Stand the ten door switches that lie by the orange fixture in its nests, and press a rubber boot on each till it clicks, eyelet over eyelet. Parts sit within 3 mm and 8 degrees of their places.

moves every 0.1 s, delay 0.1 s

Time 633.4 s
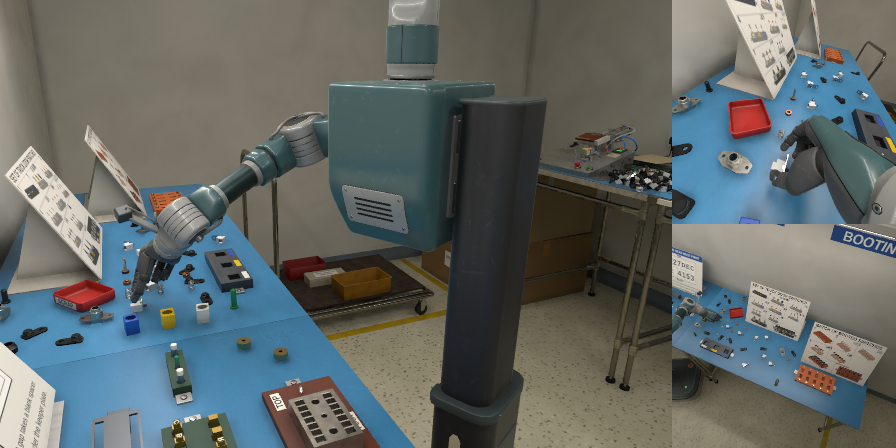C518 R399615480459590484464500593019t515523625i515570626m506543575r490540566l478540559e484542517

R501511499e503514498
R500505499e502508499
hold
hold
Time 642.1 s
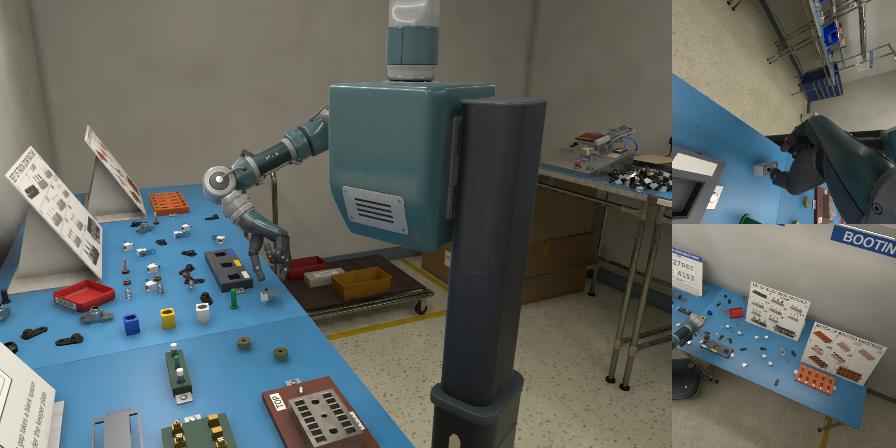C518 R466611495509591459598500522016t515525624i515569625m507544574r490540566l478539560e504534538

R497497490517468509500
R498497491516470510500
R499498492513473510500
R499499493510478509500
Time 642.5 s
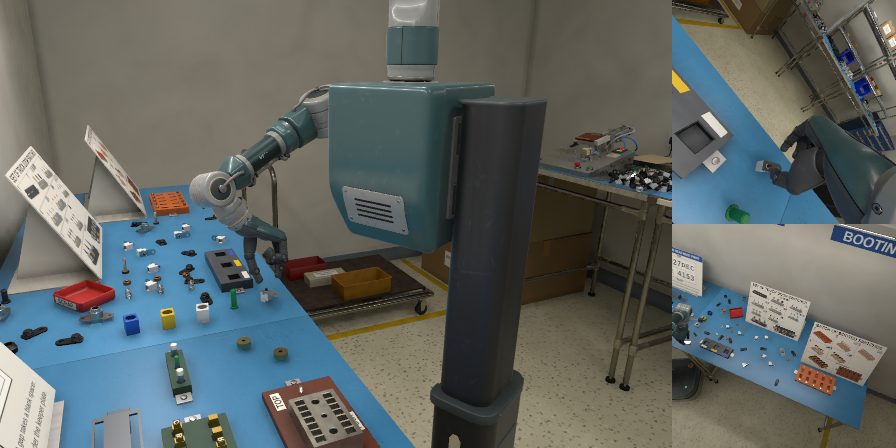C518 R465610492510599487578500563016t515525624i515569625m507544574r490540566l478539560e494526530

R499500495507484507500
R500501497504490505500
R500504498502495502500
R501506498
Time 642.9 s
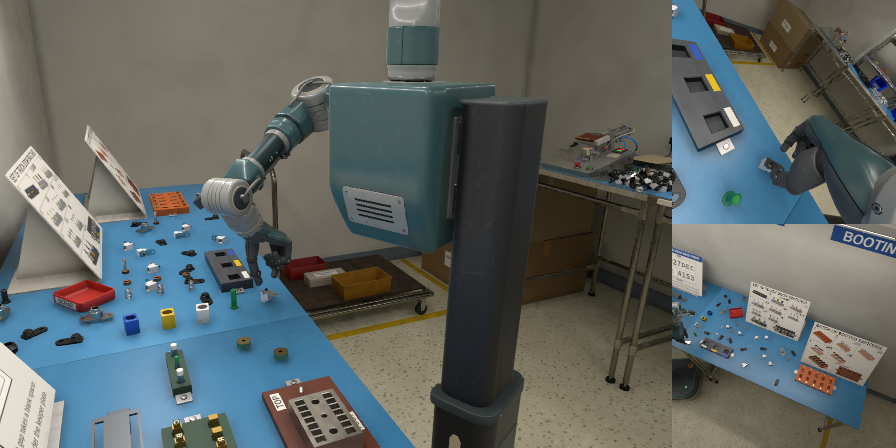C518 R464610491501600500560500580016t515525624i515569625m507544574r490540566l478539560e490523527

R500505499
R500502499
hold
hold
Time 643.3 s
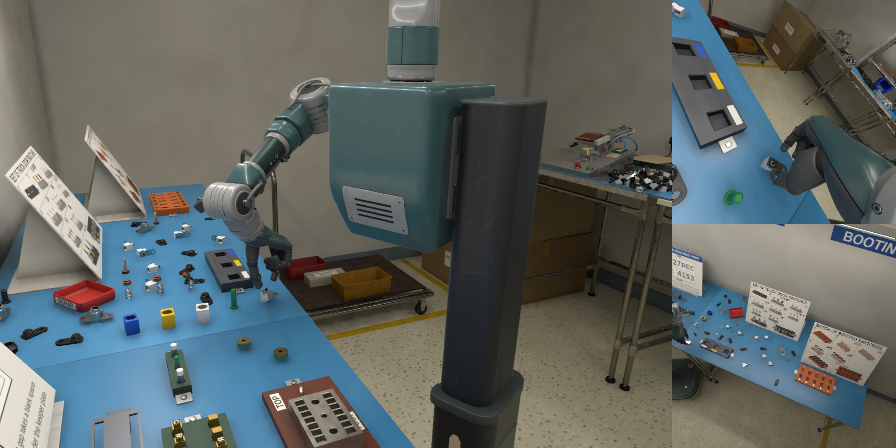C518 R464612491501600500558499581016t515525624i515569625m507544574r490540566l478539560e490524526

R500509498
R500517498500501501500
R500517498
R500510498
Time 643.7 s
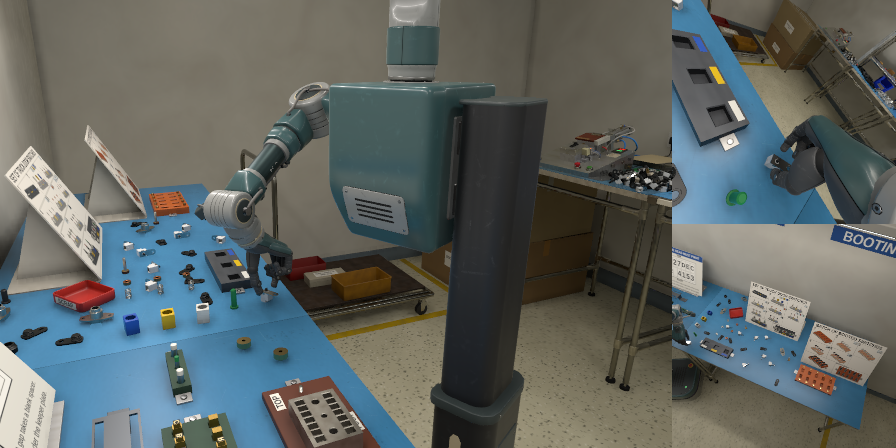C518 R464616491500600500559500581016t515525624i515569625m507544574r490540566l478539560e489526526

hold
R501501499
hold
R500500499
Rt500503500i500499500
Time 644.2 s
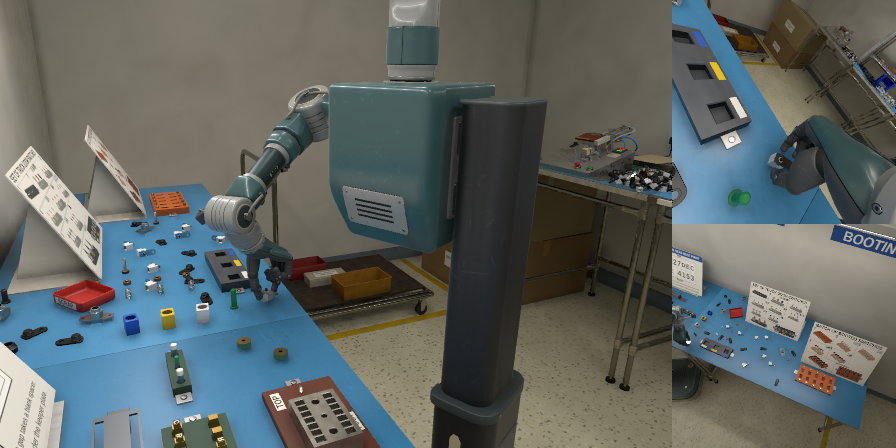C518 R464618491500600500559500581016t515525624i515569625m507544574r490540566l478539560e489528526

R500500498t500505500i500496500
Rt500505500
Rt500505500i500496500
Rt500504500i500496500
Rt500504500i500496500
